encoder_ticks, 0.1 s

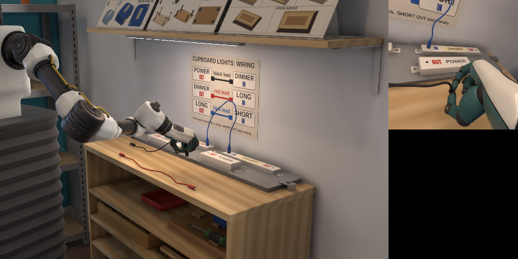R joints -24 56 110 3 -53 97, 411 -496 72, 35 7 -93, 58 -80 16, 2, tips 18 33 107, 20 56 109, 7 45 63, -10 43 56, -22 42 51. Torso joints 438. Base. Camera -927 -1509 568, 78 57 -24, 59 -81 0
1780,2686,3300,2085,1441,3150,2,18,33,107,20,56,109,7,45,63,-10,43,56,-22,42,51,438,0,0,2048

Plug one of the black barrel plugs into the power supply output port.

1706,2776,3287,2070,1531,3378,0,18,38,104,21,47,104,7,45,62,-10,44,56,-22,42,51,438,0,0,2048
